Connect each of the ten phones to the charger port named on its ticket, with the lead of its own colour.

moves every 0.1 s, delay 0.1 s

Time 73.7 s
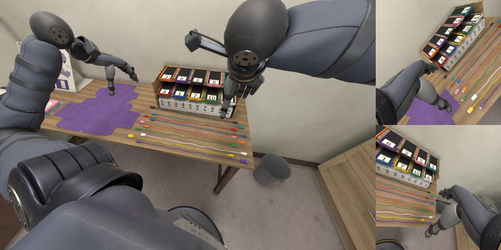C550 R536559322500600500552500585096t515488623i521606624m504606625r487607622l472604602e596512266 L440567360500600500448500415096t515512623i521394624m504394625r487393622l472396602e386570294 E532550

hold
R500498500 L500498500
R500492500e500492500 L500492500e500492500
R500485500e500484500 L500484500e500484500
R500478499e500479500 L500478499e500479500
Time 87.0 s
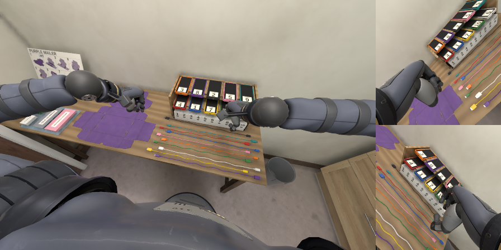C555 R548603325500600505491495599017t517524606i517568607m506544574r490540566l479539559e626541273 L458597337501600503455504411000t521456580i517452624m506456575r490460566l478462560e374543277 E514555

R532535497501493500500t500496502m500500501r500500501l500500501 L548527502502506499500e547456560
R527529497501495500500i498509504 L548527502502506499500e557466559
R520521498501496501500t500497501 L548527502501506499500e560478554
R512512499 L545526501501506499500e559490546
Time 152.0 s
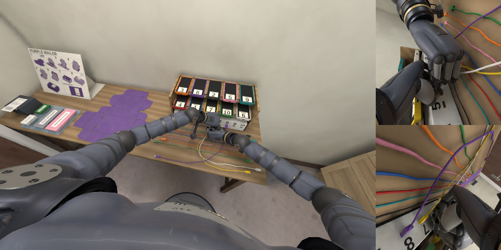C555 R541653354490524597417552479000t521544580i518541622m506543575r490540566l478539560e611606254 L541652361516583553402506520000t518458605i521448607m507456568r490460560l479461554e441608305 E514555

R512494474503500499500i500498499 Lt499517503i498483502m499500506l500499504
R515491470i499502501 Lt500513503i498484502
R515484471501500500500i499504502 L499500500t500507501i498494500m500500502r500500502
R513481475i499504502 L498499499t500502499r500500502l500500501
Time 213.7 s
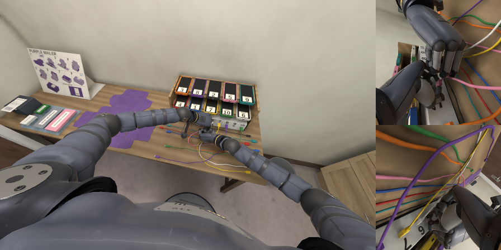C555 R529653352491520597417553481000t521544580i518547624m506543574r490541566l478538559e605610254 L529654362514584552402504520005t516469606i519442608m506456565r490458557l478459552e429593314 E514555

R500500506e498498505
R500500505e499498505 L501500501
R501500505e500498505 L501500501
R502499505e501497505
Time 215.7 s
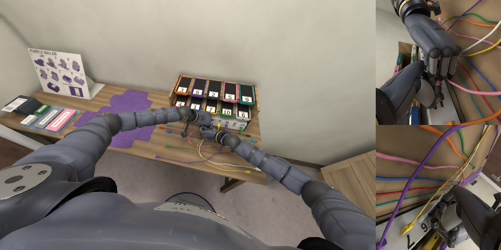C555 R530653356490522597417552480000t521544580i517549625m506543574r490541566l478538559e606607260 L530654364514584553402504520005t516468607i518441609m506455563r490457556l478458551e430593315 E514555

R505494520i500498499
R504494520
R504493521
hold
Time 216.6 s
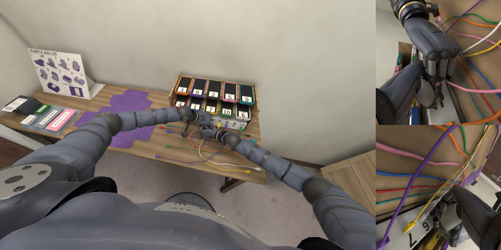C555 R531652357490523597417552479000t521545580i517552626m506543574r490541566l478538559e607605262 L530654364514584553402503520005t515468607i518441609m506455563r490457556l478458551e430593316 E514555

R501499489e499511482 Lt500503500i500497500
R504499479e505508477 Lt500504501i500496500
R510498472i500497499e512504473 L501500499t500505500i499492500m500501503r500501502l500501502
R514492470i500501500e517499472 L501497498t502502500i499492500m500502507r500503504
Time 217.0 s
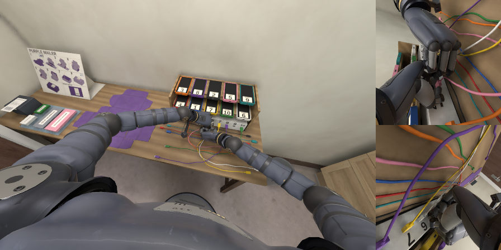C555 R532652352490520597417553481000t521544580i518546624m506543574r490541566l478538559e607608254 L530654363514584552402504520009t515471607i518439608m506455563r490457556l478458551e430593314 E514555

R515484471t500501500i500502501e520495473 L501493498t502500499i499493500m500502507r500502506l501502505
R512472477e519491479 L499490498i500498499m500500506r500500504l500501504
R507462484e517489488 L496487497i500501500m500500504r500500503l500500503
R500458495e511489501 L487482497i500502500m500500503r500500502l500500502
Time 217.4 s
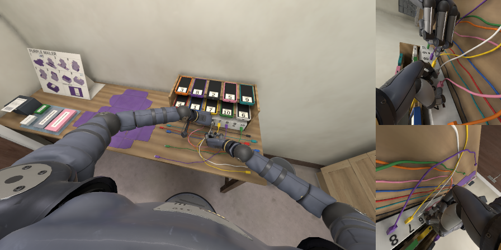C555 R537645340491520597417553481000t521544580i518547624m506543574r490541566l478538559e615607243 L529652362514584552402504520014t517473607i517431608m506457571r490459562l478460556e428592315 E514555

R495460503e506490511 L479479496500498500500m500500502r500500502
R495467507e502493513 L475482493500492500500i500501500r500500502l500500502
R496478505e501495509 L474488490500486500500r500500502l501500501
R498488502e500498505 L475493489500483500500l501500501
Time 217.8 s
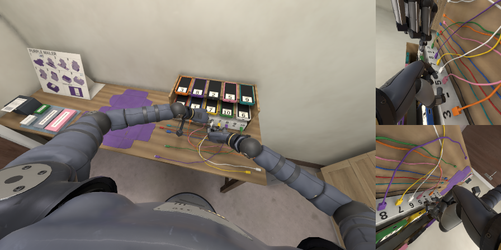C555 R537629340491520597417553481000t521544580i518547624m506543574r490541566l478538559e619602246 L522644360511584553401504516013t517473606i517433608m506457574r490459564l478460558e420590312 E514555

Re500499501 L477496490501481500500r500501501
R500500499 L479498491501481500500l500501501
L480498493501481500500
L479499495501481500500
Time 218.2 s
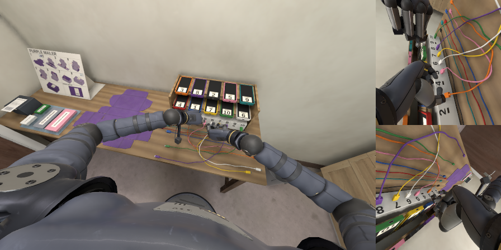C555 R536626341491520597417553481000t521544580i518547624m506543574r490541566l478538559e618602247 L513642356499584555400504493013t517473606i517433608m506457574r490460566l479460559e413597304 E514555

L480500497501481500500
L480499498501481500500
L481499499501481500500
L481500501501481500500
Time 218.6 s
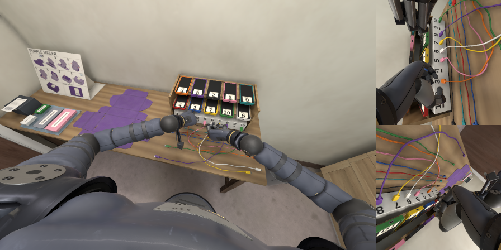C555 R536626341491520597417553481000t521544580i518547624m506543574r490541566l478538559e618602247 L502642354483583553407505462013t517473606i517433608m506457574r490460566l478461560e412602297 E514555

L482500502501481500500
L482500502501482501500
L481501502501482501500
L481502501501481501500
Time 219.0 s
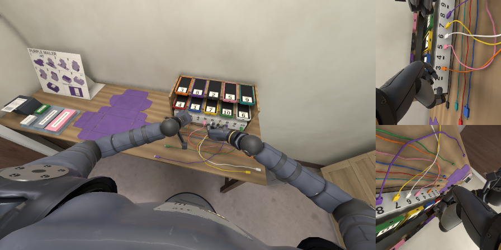C555 R536626341491520597417553481000t521544580i518547624m506543574r490541566l478538559e618602247 L494642354469583547421506439013t517473606i517433608m506457574r490460566l478461560e413606292 E514555

L481504501501481501500
L482507501501481501500
L482510501501481501500
L481514500501481501500
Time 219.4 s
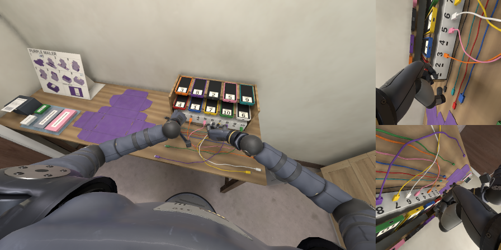C555 R536626341491520597417553481000t521544580i518547624m506543574r490541566l478538559e618602247 L485643354457582538441506419013t517473606i517433608m506457574r490460566l478461560e416611289 E514555

L481519499501482501500
L482523499501483501500e507507494
L484524498501485501500
L488519499500489501500
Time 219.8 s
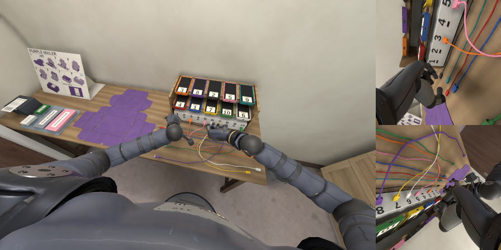C555 R536626341491520597417553481000t521544580i518547624m506543574r490541566l478538559e618602247 L478650354448581527462507408013t517473606i517433608m506457574r490460566l478461560e419614286 E514555

L492513499500492500500
L496506499
hold
hold
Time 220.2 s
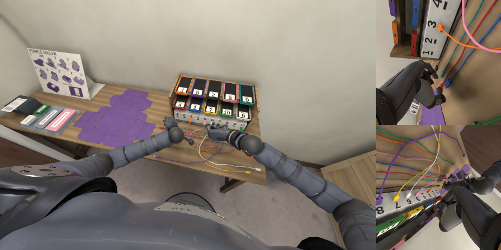C555 R536626341491520597417553481000t521544580i518547624m506543574r490541566l478538559e618602247 L473657353444581519477507403013t517473606i517433608m506457574r490460566l478461560e421616284 E514555

L499507500
L499515499t500497499i500503499l500500499
L500517498t500498500i500502500l501500500
L500514499t501497499i501503499
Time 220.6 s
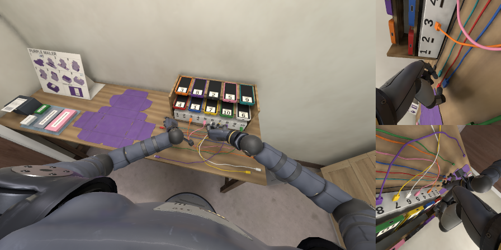C555 R536626341491520597417553481000t521544580i518547624m506543574r490541566l478538559e618602247 L472660352444581519476507403012t517472606i517434608m506457574r490460566l478461559e421617283 E514555

L500512499t500501500i500500501
L500510499t500501500
hold
L500505499499500500500t501501501
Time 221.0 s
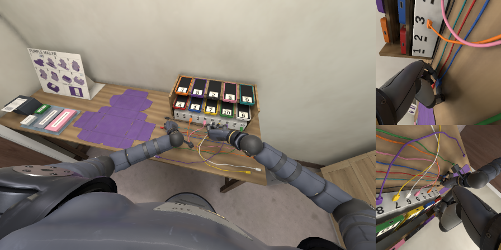C555 R536626341491520598417553481000t521544580i518547624m506543574r490541566l478538559e618602247 L472665353444580520476508403009t516470605i518436607m506457574r490460566l479461559e422618282 E514555

hold
Lt502501502
Lt502502502
L500507500
L500508500t503502502
Lt503502503
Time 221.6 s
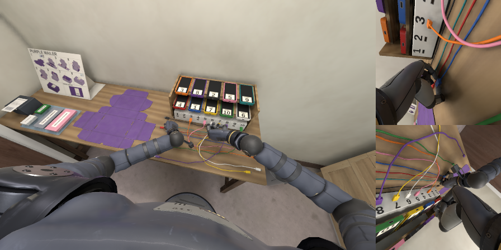C555 R536626341491520598417553481000t521544580i518547624m506543574r490541566l478538559e618602248 L473665353444581520477508403009t516470605i518436607m506457574r490460566l479461559e422618283 E514555

Li500498501
Lt504503503
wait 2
Lt503497502i500504501
Lt502496501
Li501505500
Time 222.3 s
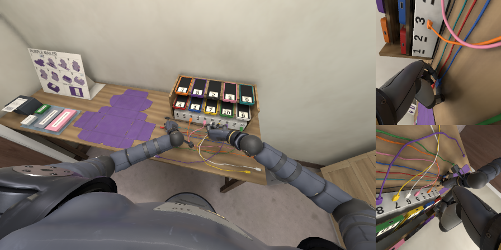C555 R536626341491520598417553481000t521544580i518547624m506543574r490541566l478538559e618602248 L473665353444581520477508403009t516470606i518436608m506457574r490460566l479461559e422618283 E514555

Lt502496500i500501499
hold
hold
Lt502501500i500502499
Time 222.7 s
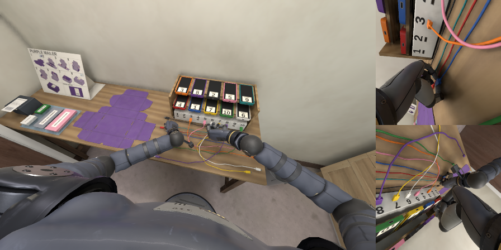C555 R536626341491520598417553481000t521544580i518547624m506543574r490541566l478538559e618602248 L473665353444581520477508403005t516466606i518436607m506457574r490460566l479461559e423618283 E514555

Lt502499499i501506498m500500498r500499498l500500498
Lt502496498i501508497m500500497r500500497
Lm500500497r500500497l501500497
Lt502495499i501507498m500500497r500500497
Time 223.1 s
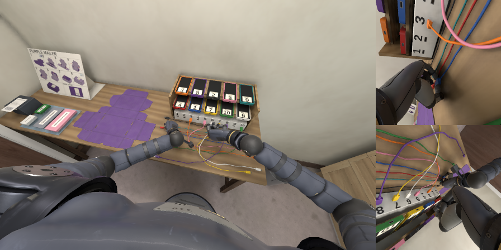C555 R536626341491520598417553481000t521544580i518547624m506543574r490541566l478538559e618602247 L473665353444581520477508403004t516466604i518438606m507456572r490460564l479461558e422618282 E514555

Li501507498m500500497r500500497l501500497
Lm500500497r500500497
Li501508498m500500497r500500497l500500498
L499506497m500500497r500500497l500500498
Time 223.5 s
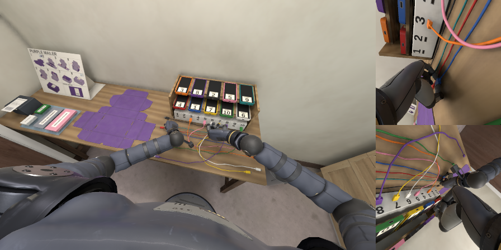C555 R536626341491520598417553481000t521544580i518547624m506543574r490541566l478538559e618602247 L473665353444581520477508403003t516465605i518438607m507456568r490460560l480461554e422618283 E514555

L499503497m500500497
L499499497t502495498m500500497r500499498l500499498
L499495497m500499498
L499492498i501508497l500499499
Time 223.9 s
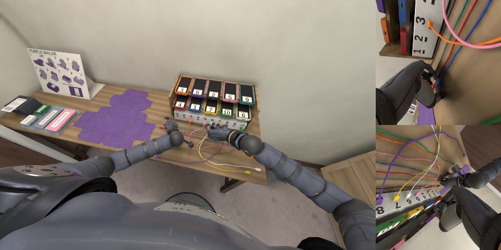C555 R536626340491520597417553481000t521544580i518547624m506543574r490541566l478538559e618602247 L473664352444581519477507403003t517466605i518439607m507456564r491460557l479460552e422618282 E514555

L500490500t501495498i501507497m500499499r499499499l500499499
L500491501t501497499i501504498
L500494501t501498499i501503499m500500501r499498500l500499500
Ll500500501
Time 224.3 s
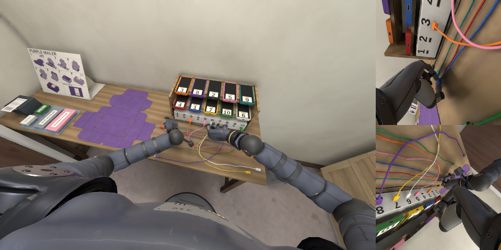C555 R536626341491520597417553481000t521544580i518547624m506543574r490541566l478538559e618602247 L472661352444581519476507403004t518466606i518439608m507455563r490459556l478459551e422617283 E514555

Lr500499501
Lt500497499i500504499m500500501
L500500500500501500500
L501499500500504500500
